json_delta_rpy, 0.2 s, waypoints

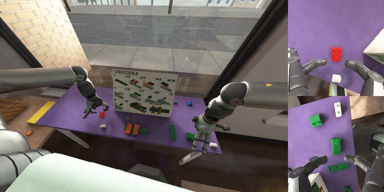R 407 -222 77, 0 0 -100, -100 8 0, 38, tips 0 -29 129, 23 103 129, 0 27 131, -23 103 129. L 433 397 39, -1 0 -100, 49 -87 -1, 42, tips 0 31 130, 23 -100 131, 0 -29 131, -23 -100 131. Base. Camera 132 18 610, 66 15 -73, 21 -98 0

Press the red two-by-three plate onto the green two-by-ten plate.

{"right": {"position": {"x": -0.2, "y": 0.3, "z": 0.1}, "thumb": {"thumb_x": 0.0, "thumb_y": 0.2, "thumb_z": -0.1}, "index": {"index_x": 0.0, "index_y": -0.1, "index_z": 0.1}, "middle": {"middle_x": 0.0, "middle_y": 0.1, "middle_z": -0.1}}, "left": {"position": {"x": 0.1, "y": 0.0, "z": -1.5}, "rotation": {"roll": 0.2, "pitch": -0.1, "yaw": 0.1}, "grip": 0.34, "thumb": {"thumb_x": 0.0, "thumb_y": 0.7, "thumb_z": -1.0}, "index": {"index_x": 0.0, "index_y": -3.5, "index_z": -3.6}, "middle": {"middle_x": 0.0, "middle_y": -0.1, "middle_z": 0.0}, "ring": {"ring_x": 0.0, "ring_y": -3.5, "ring_z": -3.6}}, "base": {"forward": 0.0, "left": -0.1, "turn_left": 0.0}}
